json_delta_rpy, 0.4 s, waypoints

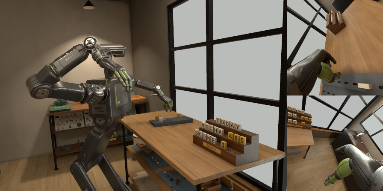R 302 -387 466, 0 0 -100, 100 0 0, 96, tips 15 -12 123, 21 106 124, 4 106 125, -13 107 122, -28 104 102. L 238 579 144, 15 11 -98, -87 48 -8, 19, tips 14 -23 125, 15 -71 125, 6 -43 74, -10 -41 66, -22 -39 60. Base. Camera 766 -1180 566, -39 91 -15, 92 39 -6

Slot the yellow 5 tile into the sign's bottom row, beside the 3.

{"right": {"position": {"x": -0.6, "y": 1.1, "z": 0.5}, "rotation": {"roll": -0.1, "pitch": 0.0, "yaw": 0.0}, "thumb": {"thumb_x": 0.0, "thumb_y": 0.1, "thumb_z": 0.0}}, "left": {"position": {"x": -104.4, "y": 117.5, "z": -36.1}, "rotation": {"roll": 3.0, "pitch": -1.5, "yaw": -21.4}, "grip": 0.19, "thumb": {"thumb_x": 0.1, "thumb_y": 0.0, "thumb_z": 0.0}, "index": {"index_x": -0.1, "index_y": 0.4, "index_z": -0.1}, "middle": {"middle_x": 0.0, "middle_y": -0.6, "middle_z": -0.3}, "ring": {"ring_x": 0.0, "ring_y": 0.0, "ring_z": 0.2}, "little": {"little_x": 0.2, "little_y": 0.0, "little_z": 0.0}}, "base": {"forward": 0.1, "left": 0.0, "turn_left": 0.0}}
